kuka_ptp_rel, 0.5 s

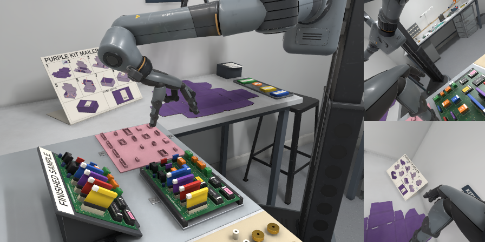R joints 50 74 -17 116 -109 93 -136, 508 -196 1239, 0 0 -100, 100 0 0, 96, tips 17 -13 122, 29 106 123, 6 107 125, -18 107 121. L joints 33 87 -41 77 122 -115 -134, 386 521 1031, -12 -8 -99, 72 68 -14, 96, tips 17 13 122, 29 -106 123, 6 -106 124, -13 -41 66. Torso joints 752. Base. Camera 159 1225 1342, 26 -88 -41, -96 -28 0

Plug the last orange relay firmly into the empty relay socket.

R: PTP_REL {A1 0.05, A2 -0.05, A3 -0.06, A4 -0.03, A5 -0.04, A6 0.02, A7 0.01}
L: PTP_REL {A1 0.11, A2 -0.05, A3 0.08, A4 -0.17, A5 -0.05, A6 -0.21, A7 0.00}
